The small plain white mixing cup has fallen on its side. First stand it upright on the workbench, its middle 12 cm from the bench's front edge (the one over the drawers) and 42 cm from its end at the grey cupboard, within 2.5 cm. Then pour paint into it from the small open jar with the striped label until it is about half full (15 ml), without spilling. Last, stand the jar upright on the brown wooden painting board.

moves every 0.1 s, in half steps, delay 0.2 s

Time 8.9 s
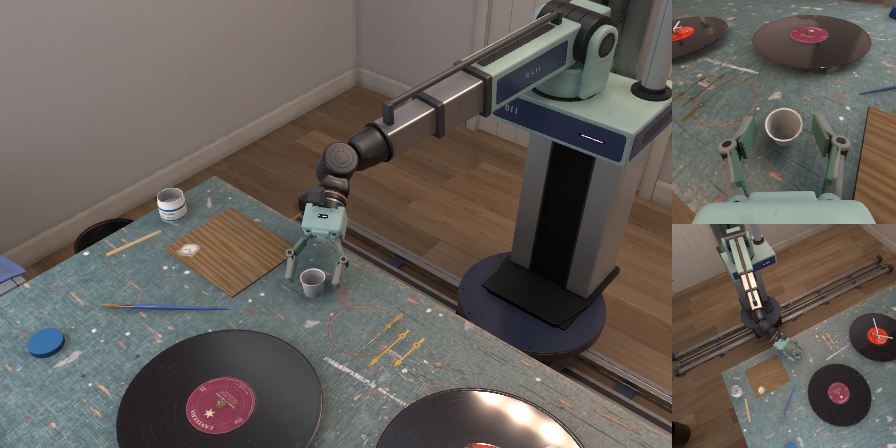C538 R489712478480545413402500522071e520684543

R501458547
R494444572500502500503
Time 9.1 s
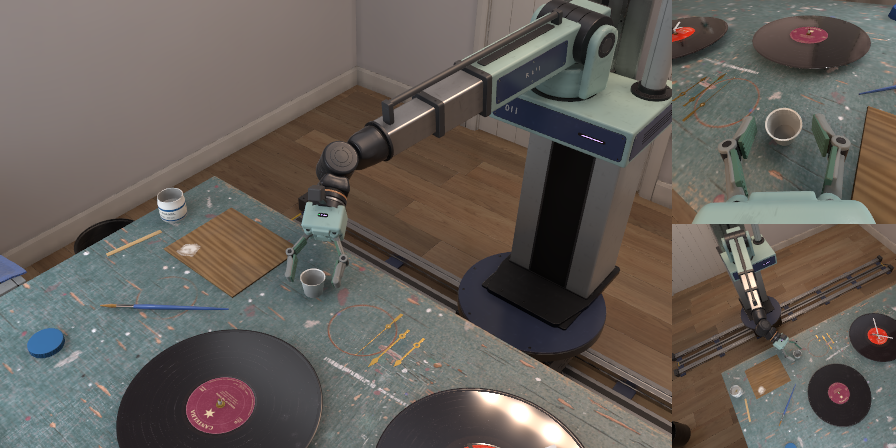C538 R489711479480545413402500522071e520683543

R464446596502500500500
R429458611
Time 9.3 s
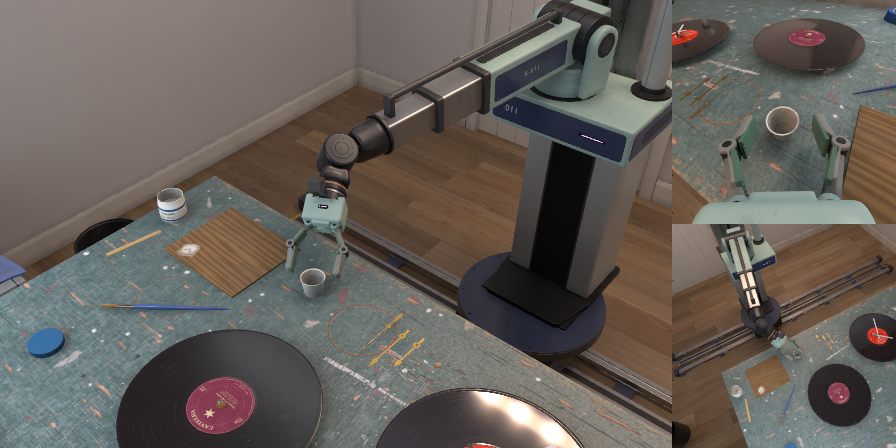C538 R489708483480545413403500522071e520681546

R397474620502500498500
R379484622502500498504
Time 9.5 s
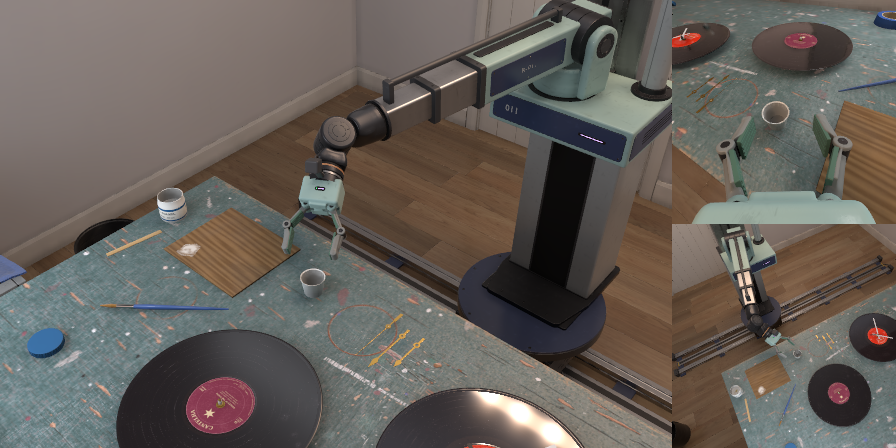C538 R486703490480545413403500523074e520677552

R371488623
R369490622504500501500
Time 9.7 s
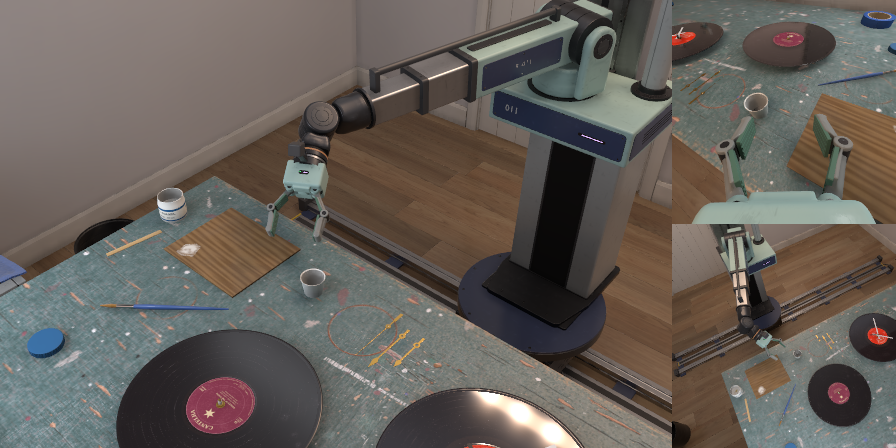C538 R478701500480546413403500523076e513674559

R369490624
R369490624504500499504
